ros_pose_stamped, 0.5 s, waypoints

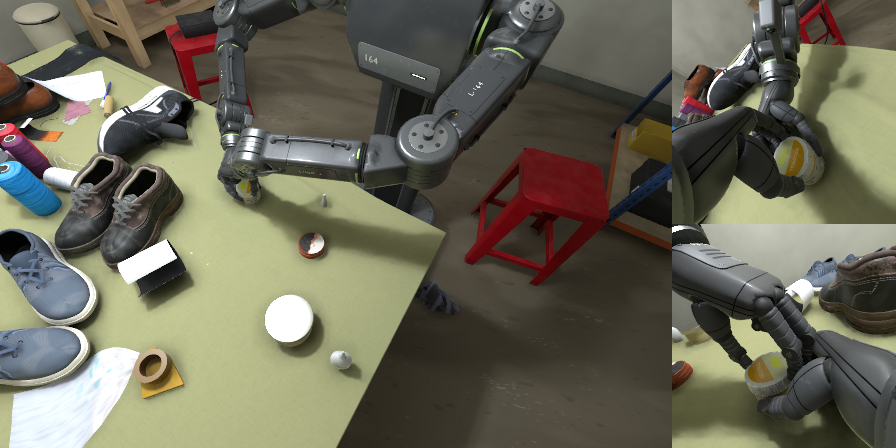R 456 -200 19, 17 81 -56, 98 -21 0, 27, tips 17 10 105, 12 61 105, 5 38 53, -8 36 47, -19 35 43. L 455 -195 48, 0 0 -100, 17 99 0, 45, tips 10 -10 104, 19 -68 106, 5 -68 105, -8 -36 47, -18 -35 43. Camera 774 231 624, -49 -27 -83, -53 85 4
right_pose: {position: {x: 0.4562, y: -0.2005, z: 0.0187}, orientation: {x: -0.687, y: -0.556, z: -0.363, w: 0.296}}
right_gripper: {position: 0.0273}
right_thumb: {thumb_x: 0.0173, thumb_y: 0.0096, thumb_z: 0.1048}
right_index: {index_x: 0.0122, index_y: 0.0613, index_z: 0.1051}
right_middle: {middle_x: 0.0050, middle_y: 0.0377, middle_z: 0.0525}
right_ring: {ring_x: -0.0083, ring_y: 0.0362, ring_z: 0.0471}
right_little: {little_x: -0.0186, little_y: 0.0355, little_z: 0.0425}
left_pose: {position: {x: 0.4554, y: -0.1948, z: 0.0478}, orientation: {x: 0.083, y: 0.997, z: 0.000, w: 0.001}}
left_gripper: {position: 0.0445}
left_thumb: {thumb_x: 0.0099, thumb_y: -0.0105, thumb_z: 0.1043}
left_index: {index_x: 0.0194, index_y: -0.0676, index_z: 0.1055}
left_middle: {middle_x: 0.0052, middle_y: -0.0676, middle_z: 0.1050}
left_ring: {ring_x: -0.0085, ring_y: -0.0355, ring_z: 0.0472}
left_little: {little_x: -0.0181, little_y: -0.0351, little_z: 0.0427}

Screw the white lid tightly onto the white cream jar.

right_pose: {position: {x: 0.4561, y: -0.2001, z: 0.0183}, orientation: {x: -0.686, y: -0.557, z: -0.363, w: 0.297}}
right_gripper: {position: 0.0441}
right_thumb: {thumb_x: 0.0129, thumb_y: -0.0022, thumb_z: 0.1045}
right_index: {index_x: 0.0129, index_y: 0.0815, index_z: 0.1051}
right_middle: {middle_x: 0.0050, middle_y: 0.0366, middle_z: 0.0618}
right_ring: {ring_x: -0.0083, ring_y: 0.0340, ring_z: 0.0543}
right_little: {little_x: -0.0173, little_y: 0.0325, little_z: 0.0488}
left_pose: {position: {x: 0.4555, y: -0.1949, z: 0.0490}, orientation: {x: 0.085, y: 0.996, z: -0.001, w: 0.001}}
left_gripper: {position: 0.0591}
left_thumb: {thumb_x: 0.0122, thumb_y: -0.0016, thumb_z: 0.1046}
left_index: {index_x: 0.0197, index_y: -0.0771, index_z: 0.1056}
left_middle: {middle_x: 0.0053, middle_y: -0.0776, middle_z: 0.1055}
left_ring: {ring_x: -0.0084, ring_y: -0.0346, ring_z: 0.0524}
left_little: {little_x: -0.0176, little_y: -0.0329, little_z: 0.0484}
